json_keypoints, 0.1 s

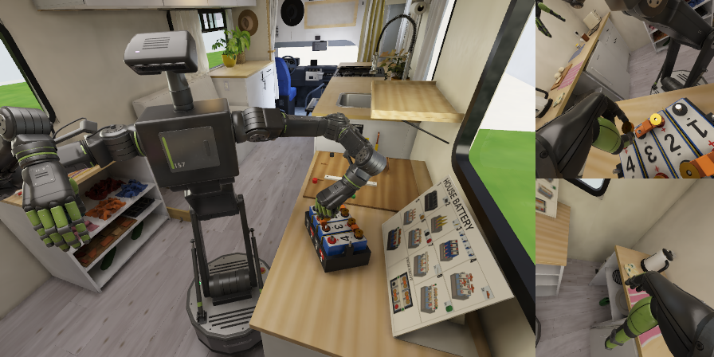R 380 -210 382, 0 -1 -100, 92 39 0, 96, tips 15 -12 123, 21 106 124, 4 106 125, -13 107 122, -28 104 102. L 284 399 172, 1 0 -100, 3 100 0, 9, tips 15 -30 124, 16 -64 125, 7 -45 63, -10 -43 55, -22 -42 51. Base. Camera 830 136 726, -82 12 -56, 19 98 -7
{"right": {"points": [380.0, -209.1, 501.8, 327.0, -232.7, 381.9, 433.7, -187.4, 381.8], "thumb": [15.0, -12.1, 123.1], "index": [21.1, 105.7, 124.2], "middle": [4.0, 106.3, 125.3], "ring": [-12.5, 106.7, 121.6], "little": [-28.1, 104.4, 102.2]}, "left": {"points": [283.4, 399.5, 292.2, 284.4, 413.5, 172.1, 283.6, 384.7, 172.2], "thumb": [15.5, -30.4, 123.9], "index": [15.7, -63.8, 125.1], "middle": [6.8, -44.6, 63.0], "ring": [-9.8, -43.0, 55.3], "little": [-22.0, -41.6, 50.5]}, "base": [0.0, 0.0, 0.000]}

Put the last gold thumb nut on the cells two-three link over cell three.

{"right": {"points": [380.3, -209.0, 501.8, 327.2, -232.7, 381.9, 433.9, -187.3, 381.7], "thumb": [14.9, -12.0, 123.1]}, "left": {"points": [283.0, 399.8, 282.1, 283.8, 409.4, 162.1, 283.3, 389.4, 162.1], "thumb": [17.7, -43.2, 120.0], "index": [17.5, -50.7, 121.3], "middle": [6.8, -44.7, 62.9], "ring": [-10.0, -42.8, 55.5], "little": [-21.6, -41.6, 50.4]}, "base": [0.0, -0.1, 0.000]}
